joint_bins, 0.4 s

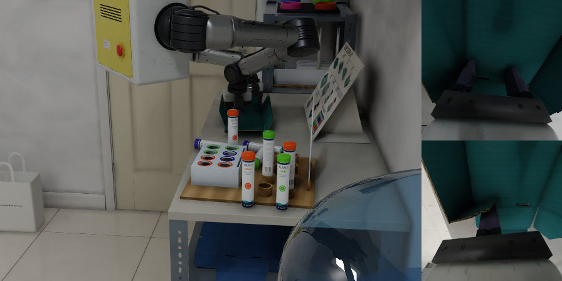R joints 85 7 -119 105 68 -56 41, 391 56 899, 7 14 -99, 91 -42 1, 0. L joints 57 34 -77 86 71 -81 -76, 534 172 877, -7 -10 -99, -82 58 0, 59. Torso joints 417. Base. Camera -743 -1607 1528, 49 80 -34, 85 -53 0

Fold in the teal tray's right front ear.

117 114 135 103 143 130 142 0 128 128 128 128 128 128 128 164 127 128 128 128
